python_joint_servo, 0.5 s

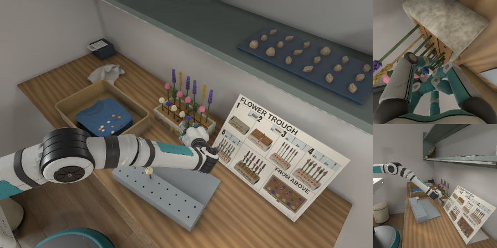R joints 24 74 52 -104 -69 -28, 827 -87 115, 50 77 -40, -82 57 7, 35, tips 0 -22 145, -11 3 116, 16 22 148, -16 21 148, 21 7 90. Torso joints 702. Base. Camera 379 -506 847, 46 46 -76, 72 -69 2
arm.servo_j([0.412, 1.295, 0.915, -1.820, -1.203, -0.489])
arm.gripper.move(0.035)
arm.move_thumb(0.000, -0.022, 0.145)
arm.move_index(-0.011, 0.003, 0.116)
arm.move_middle(0.016, 0.022, 0.148)
arm.move_ring(-0.016, 0.021, 0.148)
arm.move_little(0.021, 0.007, 0.090)
torso.move(0.702)
base.move(0.000, 0.000, 0.000)

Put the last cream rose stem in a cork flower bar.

arm.servo_j([0.536, 1.060, 1.344, -1.723, -1.226, -0.664])
arm.gripper.move(0.040)
arm.move_thumb(0.000, -0.024, 0.146)
arm.move_index(-0.014, 0.004, 0.111)
arm.move_middle(0.018, 0.024, 0.147)
arm.move_ring(-0.018, 0.024, 0.147)
arm.move_little(0.020, 0.007, 0.094)
